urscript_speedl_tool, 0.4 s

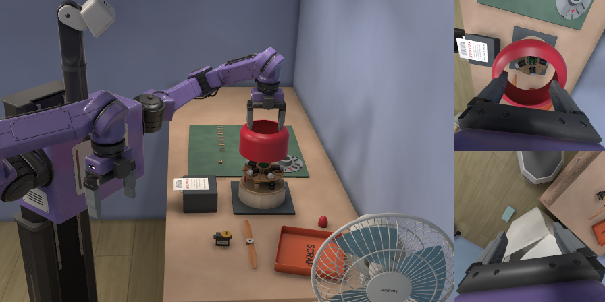R -230 665 1044, 0 100 0, 57 0 82, 94. L 141 729 1599, 0 100 0, 100 0 7, 86. Base. Camera 1803, 1 45 89, 100 -3 0

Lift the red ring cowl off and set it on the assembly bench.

speedl(in_tool([0.000, 0.000, 0.000, 0.00, 0.00, 0.00]), a=5) # right
rq_move(0) # right
speedl(in_tool([-0.202, -0.106, 0.056, 0.00, 0.00, 0.00]), a=5) # left
rq_move(13) # left
set_base([0.000, 0.000, 0.000])
